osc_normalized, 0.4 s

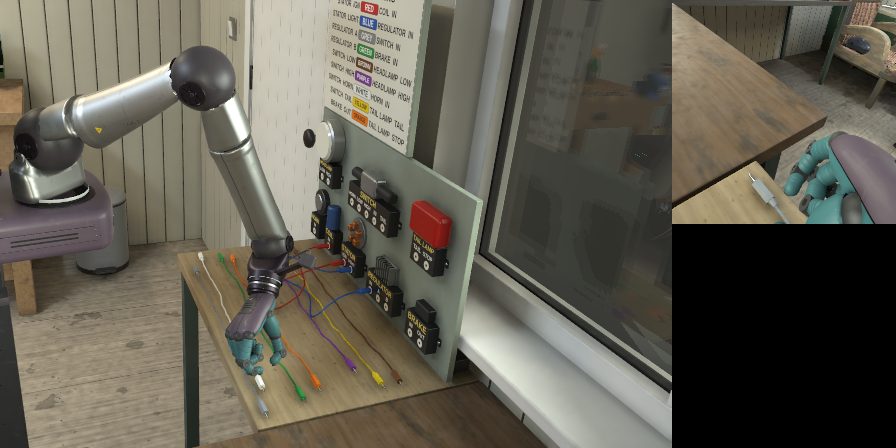R 333 -363 48, 14 -42 -90, -91 -40 5, 13, tips 17 27 106, 18 66 108, 6 43 74, -10 40 66, -21 39 60. Base. Camera -85 -1220 742, 49 78 -39, 86 -50 7

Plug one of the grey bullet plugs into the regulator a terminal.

[-0.001, -0.028, -0.034, 0.003, 0.002, -0.002, 0.74, 0.000, 0.000, 0.000, 0.000, 0.000, 0.000, 0.000, 0.000, 0.000, 0.000, 0.000, 0.000, 0.000, 0.000, 0.000, 0.000, 0.000, 0.000]
